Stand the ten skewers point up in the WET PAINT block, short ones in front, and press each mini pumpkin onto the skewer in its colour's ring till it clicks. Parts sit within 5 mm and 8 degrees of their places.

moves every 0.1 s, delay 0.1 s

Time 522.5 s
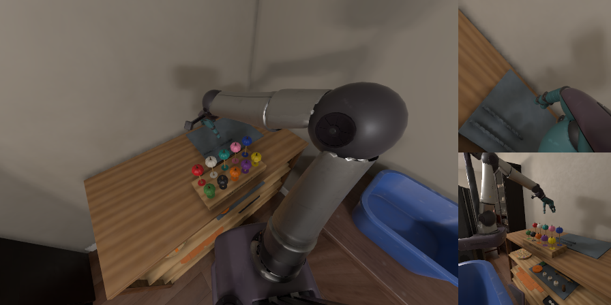C551 R481616382520597516439500579096t515488623i524605625m507607626r490540566l478539559e542532290 E492550

hold
hold
hold
hold
hold
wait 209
done
